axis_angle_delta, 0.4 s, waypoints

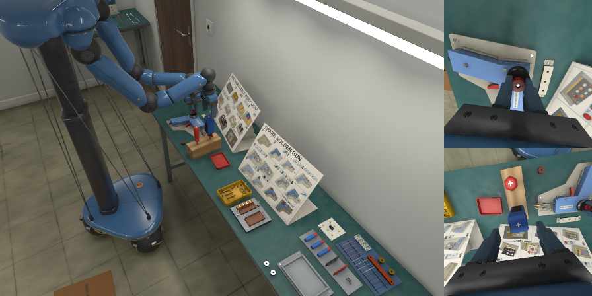R 580 -104 259, 1 0 -100, -41 91 -1, 71. L 511 160 81, 0 0 -100, 97 25 0, 24. Base. Camera 403 -1487 1289, 13 72 -68, 99 -17 1

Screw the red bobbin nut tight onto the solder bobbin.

right position: 0.0 0.0 0.0; rotation: -0.05 -1.00 0.08 0.1
left position: -0.1 0.0 -0.1; rotation: 0.00 0.00 -1.00 52.8; gripper: 0.0
base: 0.0 0.0 0.0
